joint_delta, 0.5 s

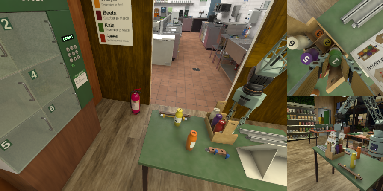R joints 15 41 101 0 39 30, 788 -208 183, 0 -1 -100, -71 -70 0, 40. Torso joints 147. Base. Camera 66 231 814, 79 20 -57, 24 -97 0

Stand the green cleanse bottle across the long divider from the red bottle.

R500506500500495500515 B500500500
